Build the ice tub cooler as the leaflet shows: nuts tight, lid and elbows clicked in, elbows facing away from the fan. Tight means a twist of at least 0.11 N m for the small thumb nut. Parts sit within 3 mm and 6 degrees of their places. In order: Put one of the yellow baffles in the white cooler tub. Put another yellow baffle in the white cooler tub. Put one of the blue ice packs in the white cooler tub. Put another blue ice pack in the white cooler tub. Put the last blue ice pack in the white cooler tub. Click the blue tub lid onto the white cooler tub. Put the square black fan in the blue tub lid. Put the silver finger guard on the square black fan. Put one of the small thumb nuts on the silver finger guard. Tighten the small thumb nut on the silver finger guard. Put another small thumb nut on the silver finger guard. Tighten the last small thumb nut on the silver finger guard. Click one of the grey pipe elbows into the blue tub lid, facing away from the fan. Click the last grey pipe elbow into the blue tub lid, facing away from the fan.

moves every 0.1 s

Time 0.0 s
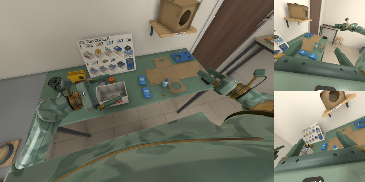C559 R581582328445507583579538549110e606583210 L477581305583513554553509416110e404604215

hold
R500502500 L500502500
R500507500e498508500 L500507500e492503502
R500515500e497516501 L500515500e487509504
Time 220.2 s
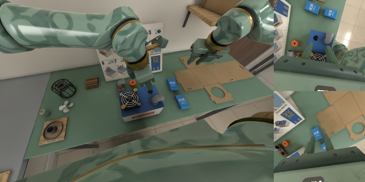C559 R569579337503595531599500490030e629533283 L513578306533594510526501403044e421520287

L450500541500500499500
L451501541
L450503541
L453514539500500500500
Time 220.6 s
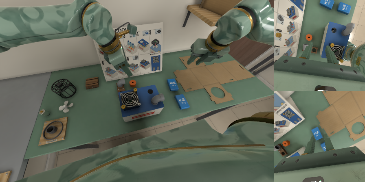C559 R569579337503595531599500490030e629533283 L489578326534594509526500403044e408523282

L458527535
L468543526500500499500
L479552516
L491550507
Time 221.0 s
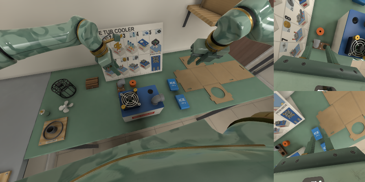C559 R569579337503595531599500490030e629533282 L475595337535593508526499403044e404534281

L498539502
L501521500
hold
L500500499
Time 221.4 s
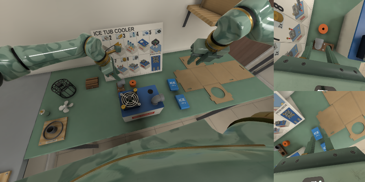C559 R569579337503595531599500490030e629533282 L474605338535593509526500403044e405540281

hold
L500501499
L500507499
L499513499
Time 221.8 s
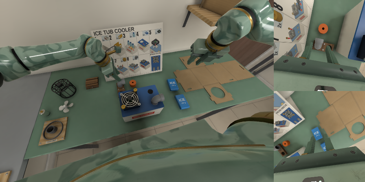C559 R569579337503595531599500490030e629533283 L474606338535593509526500403044e405540281

L499517499
L500518499
L500520500
L500522500
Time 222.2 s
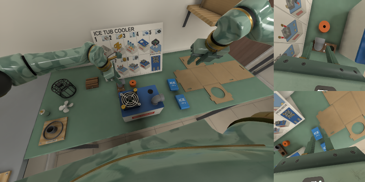C559 R569579337503595531599500490030e629533283 L474615338535593509526500403044e406545281

L500520500
L500516499
L500508499
L500503499
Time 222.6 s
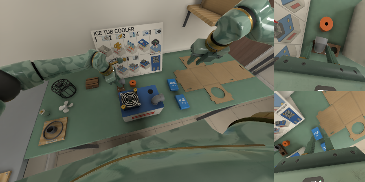C559 R569579337503595531599500490030e629533283 L474621338535593509526500403044e407549281

hold
hold
L500499500500500501460
L500499500500500501460
